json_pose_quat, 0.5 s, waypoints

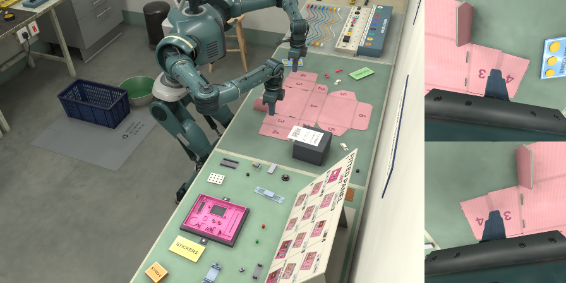R 433 -175 60, 0 1 -100, 0 100 1, 0. L 435 165 60, 0 -1 -100, 1 100 -1, 0. Base. Camera 790 -1419 1082, -34 66 -67, 91 40 -6
{"right": {"position": [0.433, -0.175, 0.060], "rotation": [0.001, -0.001, 1.000, 0.006], "gripper": 0.000}, "left": {"position": [0.435, 0.165, 0.060], "rotation": [0.002, -0.003, -1.000, 0.005], "gripper": 0.000}, "base": [0.000, 0.000, 0.000]}

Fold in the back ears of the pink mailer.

{"right": {"position": [0.549, -0.190, 0.038], "rotation": [0.001, -0.002, 1.000, 0.002]}, "left": {"position": [0.551, 0.180, 0.039], "rotation": [0.001, -0.002, -1.000, 0.000]}}
